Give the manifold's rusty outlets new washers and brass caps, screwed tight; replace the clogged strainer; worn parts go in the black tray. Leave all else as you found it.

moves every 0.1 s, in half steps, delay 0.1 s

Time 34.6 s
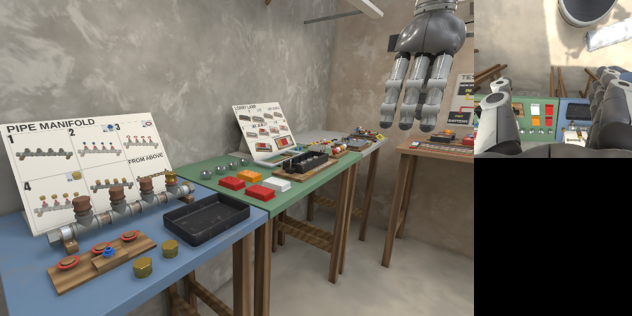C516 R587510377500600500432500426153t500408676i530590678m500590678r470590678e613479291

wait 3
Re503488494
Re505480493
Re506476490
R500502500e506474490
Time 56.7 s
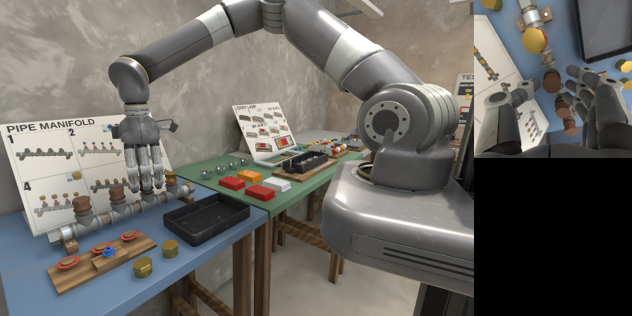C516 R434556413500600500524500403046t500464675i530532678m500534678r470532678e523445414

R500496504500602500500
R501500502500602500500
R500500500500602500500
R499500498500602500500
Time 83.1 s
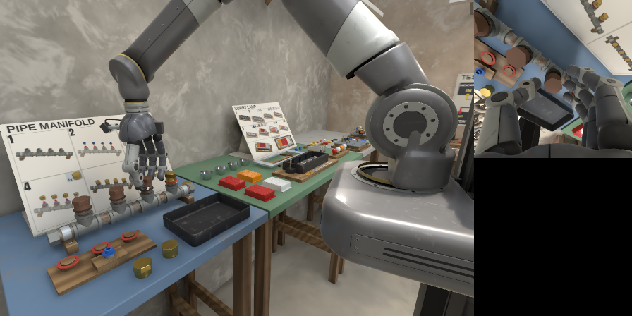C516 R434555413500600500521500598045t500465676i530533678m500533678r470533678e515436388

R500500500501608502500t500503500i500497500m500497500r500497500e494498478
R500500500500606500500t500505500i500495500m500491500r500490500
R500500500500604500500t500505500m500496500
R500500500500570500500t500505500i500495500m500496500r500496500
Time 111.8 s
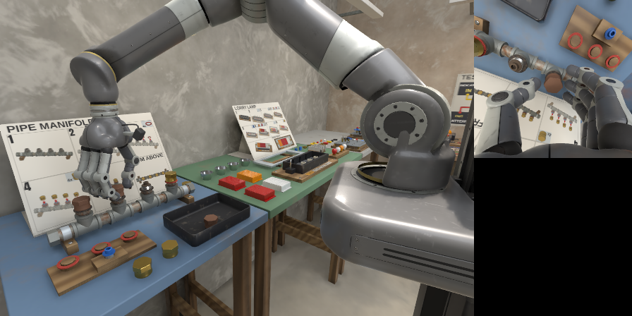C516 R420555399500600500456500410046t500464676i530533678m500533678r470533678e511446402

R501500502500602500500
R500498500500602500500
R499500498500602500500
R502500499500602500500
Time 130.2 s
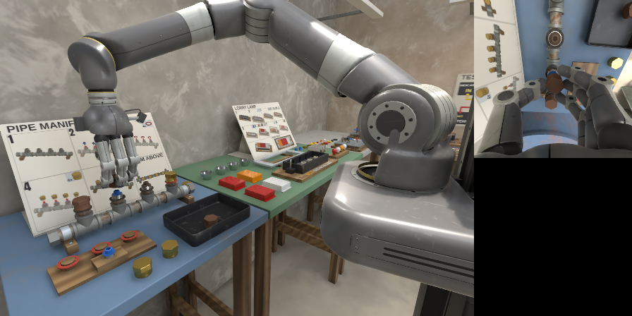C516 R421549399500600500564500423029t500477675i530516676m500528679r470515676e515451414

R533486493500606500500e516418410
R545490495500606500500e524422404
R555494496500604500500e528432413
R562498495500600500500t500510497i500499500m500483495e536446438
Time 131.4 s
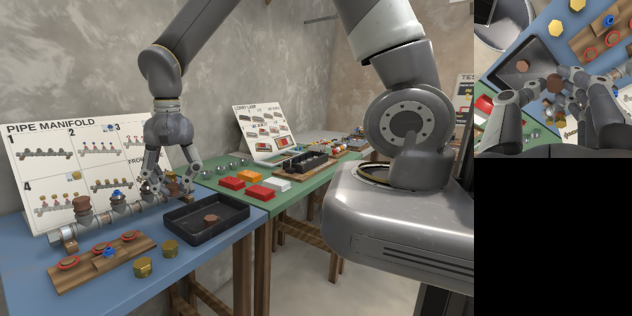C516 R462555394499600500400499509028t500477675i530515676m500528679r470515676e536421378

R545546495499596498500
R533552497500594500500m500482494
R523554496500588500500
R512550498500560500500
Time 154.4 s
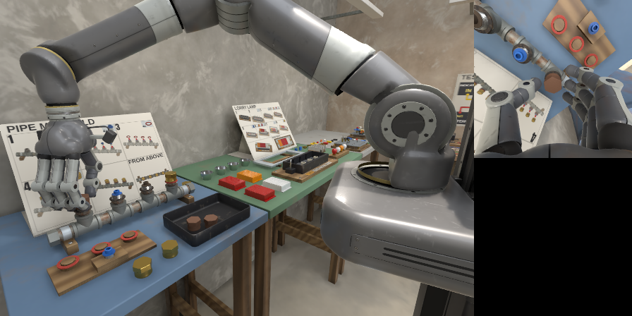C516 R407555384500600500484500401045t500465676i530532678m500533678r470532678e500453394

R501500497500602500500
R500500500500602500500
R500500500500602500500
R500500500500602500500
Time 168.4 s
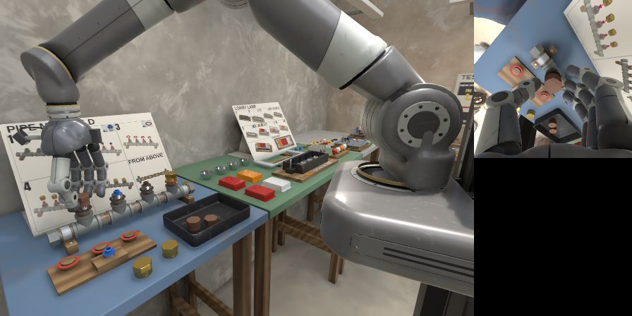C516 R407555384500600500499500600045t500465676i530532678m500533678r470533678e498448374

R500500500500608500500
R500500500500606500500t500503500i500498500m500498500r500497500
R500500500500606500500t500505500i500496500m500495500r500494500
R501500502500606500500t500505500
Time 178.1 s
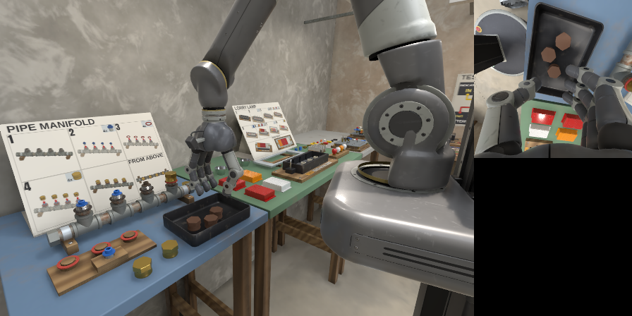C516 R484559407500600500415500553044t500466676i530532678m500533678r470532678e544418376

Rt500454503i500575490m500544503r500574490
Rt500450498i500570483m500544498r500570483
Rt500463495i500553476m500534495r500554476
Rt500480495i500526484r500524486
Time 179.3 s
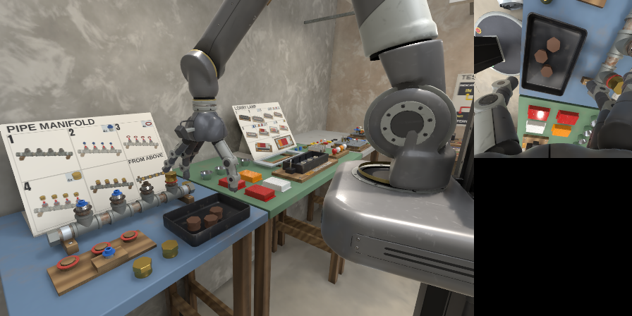C516 R473552408500600500416500553130t500422676i530625657m500575678r470619662e542419377

R394480516500476500500t500506500m500488500
R393488515500466500500t500506500m500488500
R393494515501458502500t500507500m500488500
R399502513501452502500t500508500m500488500
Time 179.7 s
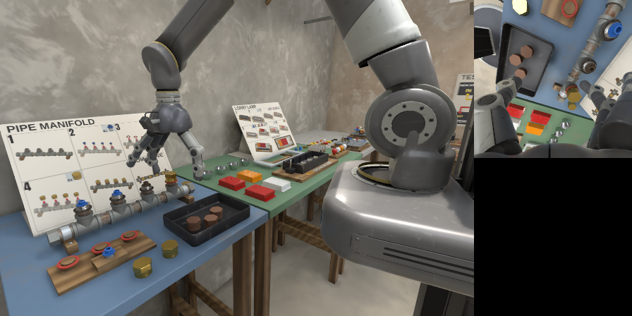C516 R449548412501600500405501531108t500429676i530625657m500560678r470619662e527426383

R410506512501450502500t500509500m500488500
R434512510501452502500t500509500m500488497
R460514507499456503500t500509500m500488492
R483508503499474503500t500509499m500488486
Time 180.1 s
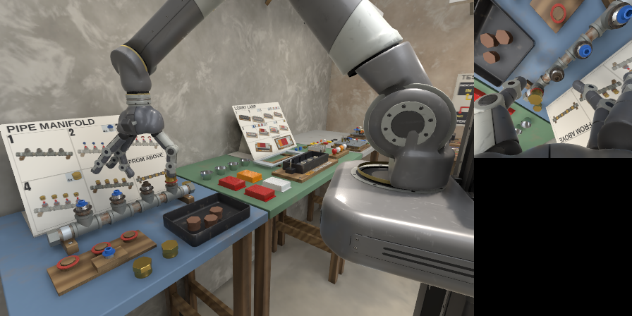C516 R435550413501600500400501499087t500437676i530625656m500547677r470619662e518433388

R497502502501492502500t500510499m500488485
Rt500510500m500489490
Rt500510497m500489495
Rt500512490m500490498
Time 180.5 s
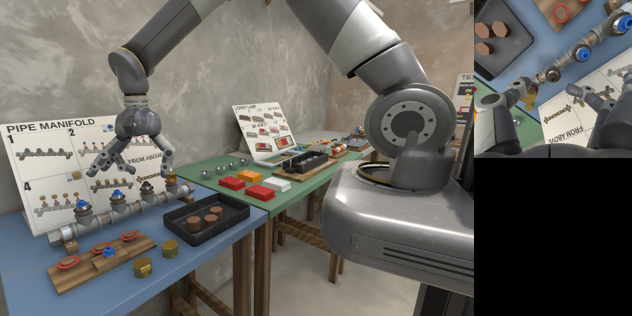C516 R434551414500600500400500491061t500447676i530625656m500532661r470619662e517435389

Rt500512486m500494499
Rt500512485m500495500
Rt500511490m500496500
Rt500508494m500496500
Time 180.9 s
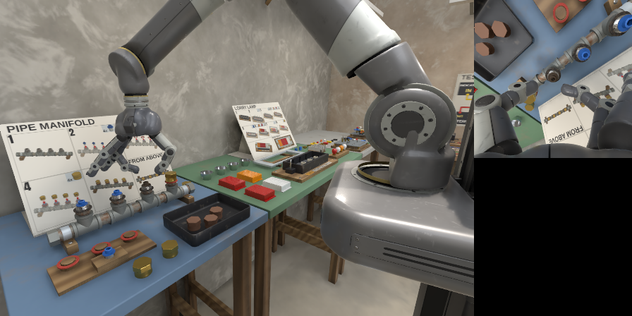C516 R434551414500600500400500491038t500463661i530625656m500524660r470619662e517434389

Rt500507498
Rt500505500
Rt500506501
Rt500506501
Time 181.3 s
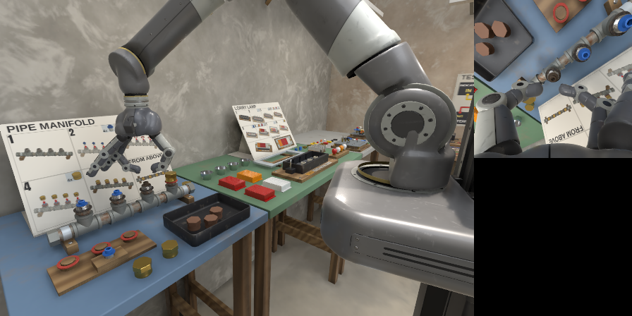C516 R434551414500600500400500491026t500471657i530625656m500521660r470619662e517434389

hold
R500502500t500501499i500500501m500498499r500505495
R498512501t500502500m500500501
R497524499t500501499i500499501m500498499r500505496
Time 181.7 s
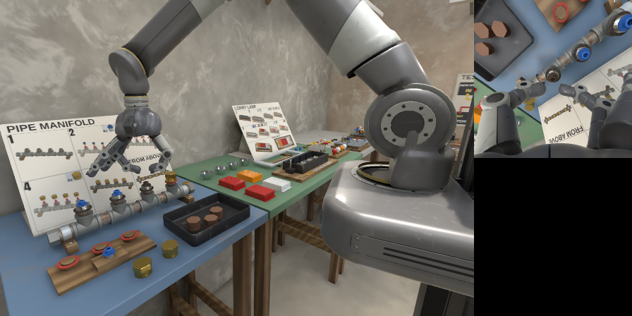C516 R434552414500600500400500491021t500476657i530625656m500520660r470619662e517435390

R497528499t500502500i500499500m500501500r500505495
R500524500m500501500
R500518500i500501499r500505496
R500516500r500503497
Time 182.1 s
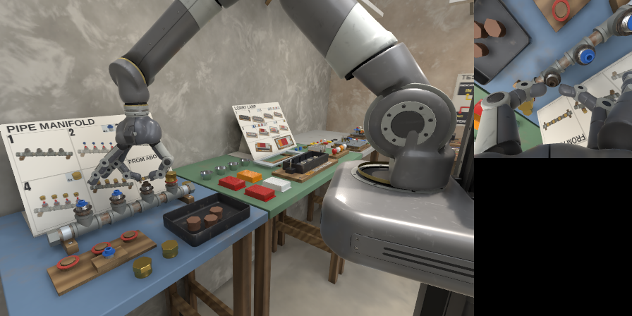C516 R434557414500600500400500491020t500477657i530624657m500520660r470620661e515436390

R500510500r500503497
Rr500505496
Rr500503497
Rt500504500m500496500r500505495
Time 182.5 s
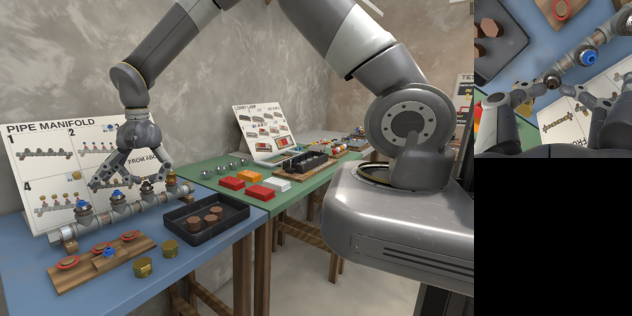C516 R433559414500600500400500491020t500477658i530625656m500521660r470621660e514437391

Rt500505500m500495500
hold
Rt500504500m500495500
Rt500503500m500495500
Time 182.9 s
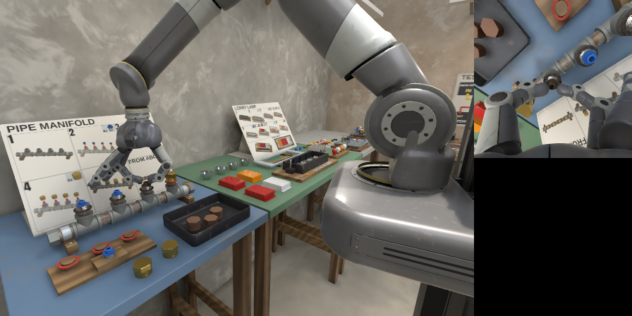C516 R433559414500600500400500491011t500482658i530625657m500516660r470619662e514437391

Rt500503500m500495500
Rt500501500m500499500
Rt500500499i500498502m500498498r500504496
Ri500495505r500501499
Rt500502499i500493506m500496499r500499500
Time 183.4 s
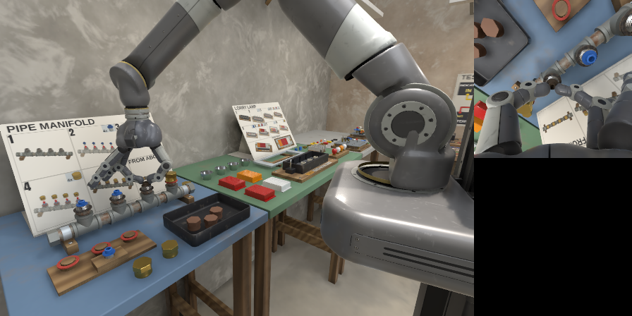C516 R433559414500600500400500491007t500483658i530625657m500513660r470619662e514437391

Ri500493506m500497499
Rr500501499
Ri500495504r500503498
R500500500t500502499
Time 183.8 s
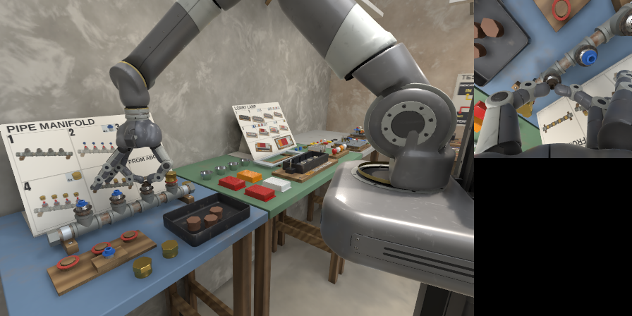C516 R433559414500600500400500491007t500483658i530617663m500513660r470613666e514437391

R500492500m500498499
R500484500
R500478500t500501499i500501499r500502498
R500478500
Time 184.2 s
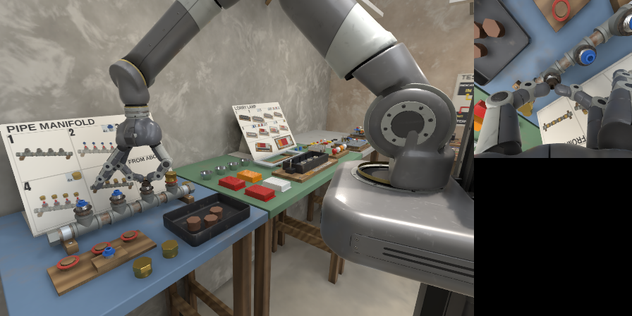C516 R433557414500600500400500491007t500483658i530614666m500513660r470616664e515437390

R501476502500504500500r500502498
R507474501500510500500
R529468502500518500500m500498500r500505496
R557466502499526498500
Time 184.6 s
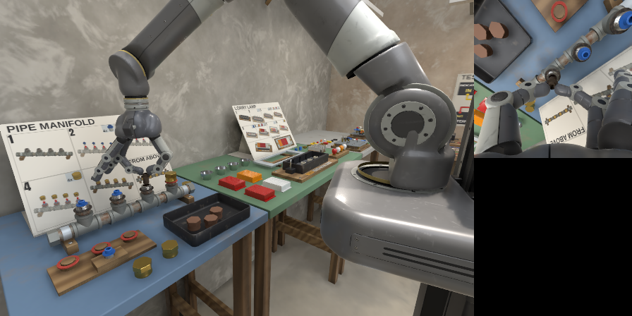C516 R435551414500600500400500497007t500483658i530615665m500513660r470614666e519433388

R584472503499530498500
R603484503500530500500
R612498503500528500500
R615508504499528498500
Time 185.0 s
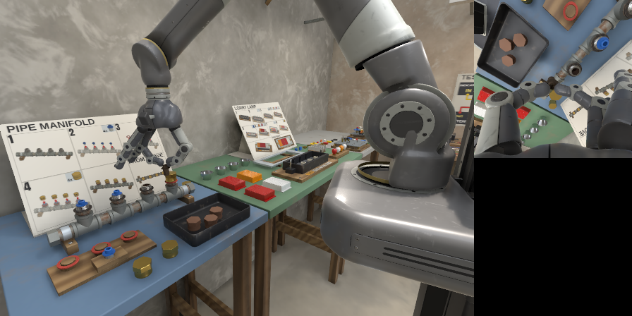C516 R451546414499600500401499516007t500483658i530615665m500513660r470616664e530425384

R610522504499526498500
R609534505499526498500
R600550503499528498500
R587562503499528498500
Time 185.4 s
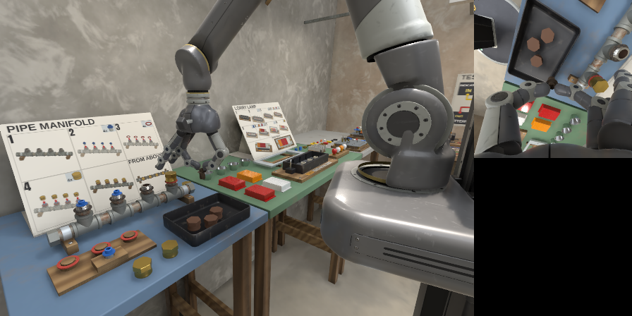C516 R476551415499600500407499536007t500483658i530615665m500513660r470616664e543419379

R559572503499526498500
R536572503502522499500
R516560500502514499500
R504544500
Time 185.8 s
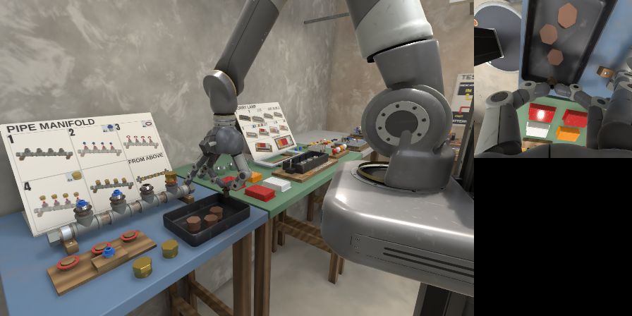C516 R490567416500600500417500555007t500483658i530615665m500513660r470616664e540421383

R500536500
R500530500500500500500t500501500m500499499
R500518500r500501499
Rt500499500m500501500r500501500
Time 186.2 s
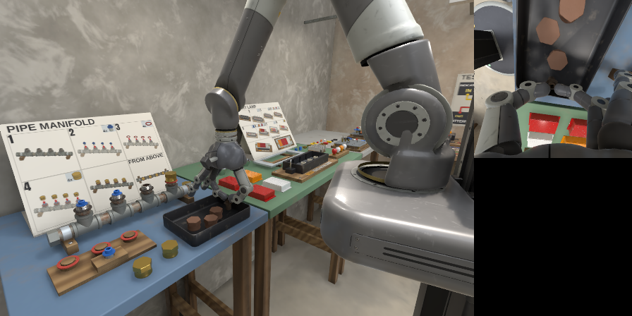C516 R490574416500600500417500556007t500483658i530615665m500513660r470616664e536423386

Rt500498500m500503500
Rt500496500m500504500r500501499
Rt500495500i500504497m500508500r500504497
Ri500507495m500506500r500506495
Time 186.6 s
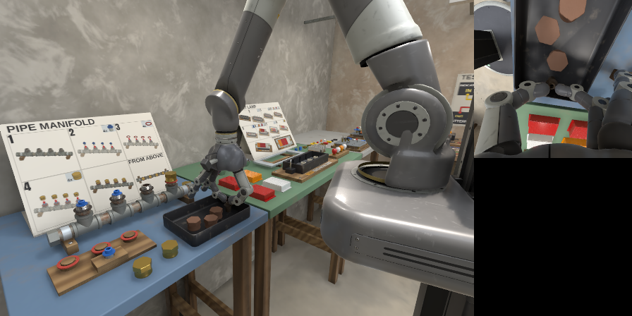C516 R490575416500600500417500556011t500481658i530615665m500515660r470616664e536423386

Ri500508494r500506495
Ri500506495r500504496
Ri500503497r500505496
Ri500502498
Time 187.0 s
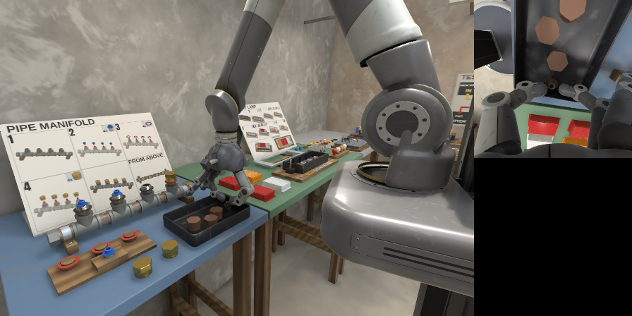C516 R490575416500600500417500556020t500477658i530623659m500520660r470620661e536423386

Rr500505496
Ri500504496r500502498
hold
Rr500501499
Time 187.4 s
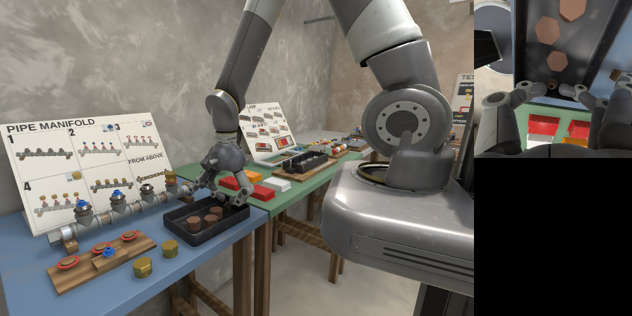C516 R490575416500600500417500556020t500477658i530622660m500521660r470624658e536423386

R500498500i500504496
R500480500
R500460500
R498446497
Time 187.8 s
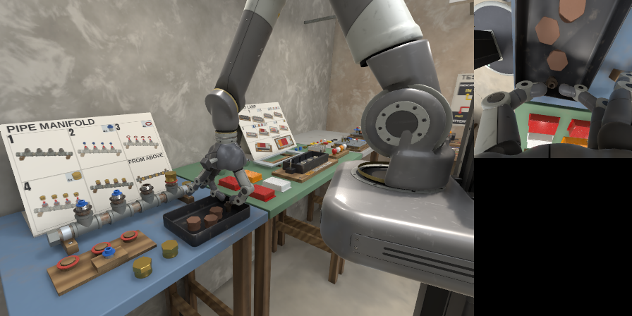C516 R490572416500600500417500556020t500477658i530622660m500521660r470623658e539421384

R492438491
R473426476500492500500
R453420458500482500500
R436430440499472498500
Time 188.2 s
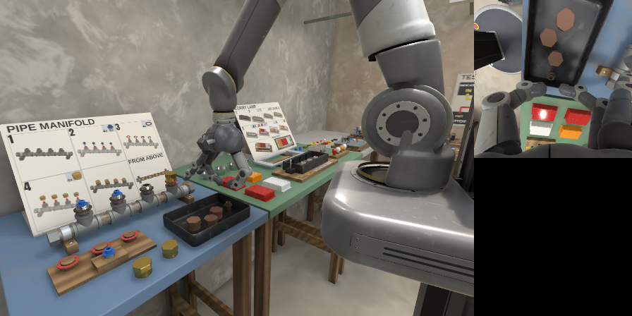C516 R488559413499600500416499554020t500477658i530622660m500521660r470623658e546418378

R426448430499462498500
R415466424499460498500
R413478420499462498500
R413488420500464500500
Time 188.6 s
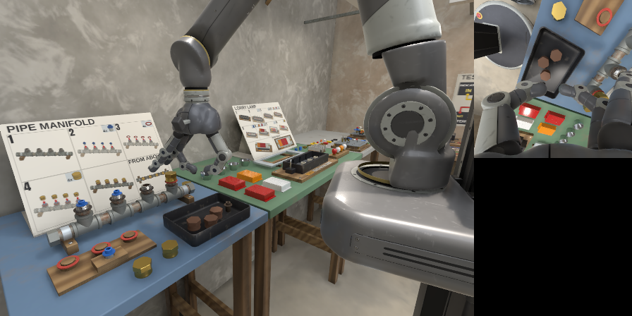C516 R472547399500600501405500531020t500477658i530622660m500521660r470623658e546417373

R413498420498464501500
R415508419498464501500
R415518419498464501500
R416532421499462503500
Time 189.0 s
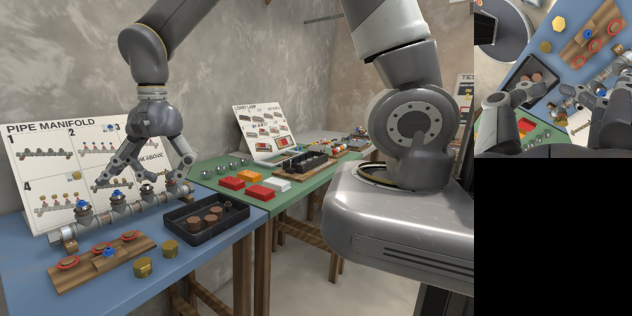C516 R453546381501600500400501503020t500477658i530622660m500521660r470623658e534421373

R422546427499460503500
R436562440501470502500
R451570454501482502500
R472564475499492503500
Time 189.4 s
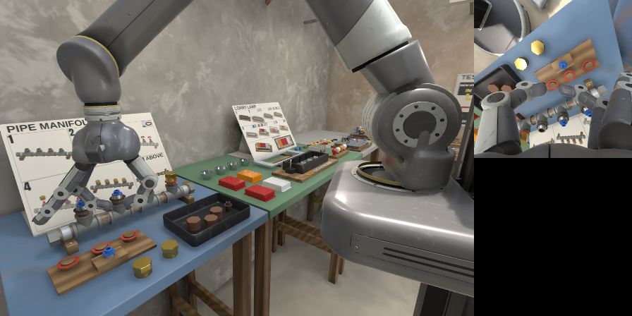C516 R435558364501600501403501475021t500477658i530622660m500521660r470623658e512433372

R488548491
R498524501499500503500
R501506502
hold
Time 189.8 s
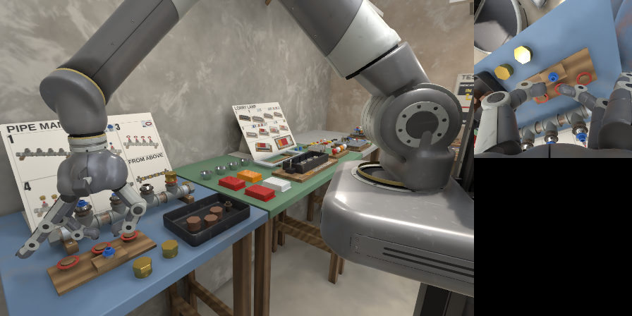C516 R432567361500600500404501473021t500477658i530622660m500521660r470623658e508436372

hold
R500514500e494508510
R497526499e487514510
R498528501
